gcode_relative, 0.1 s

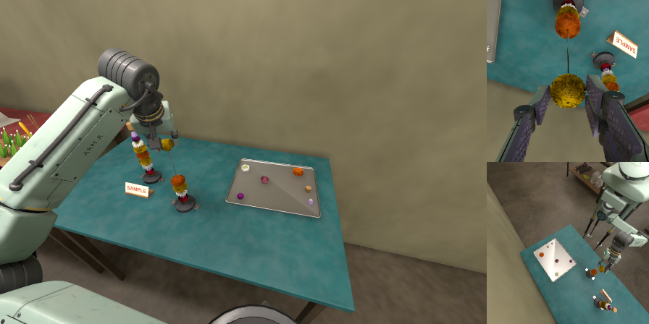R 666 301 300, 46 21 -87, -41 91 0, 42. Base. Head 8 39. Camera 241 11 599, 77 10 -63, 13 -99 0

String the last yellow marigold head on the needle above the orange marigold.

G91 G1 X0.0 Y0.4 Z-8.7 A0.0 B0.0 C0.0 S40.8
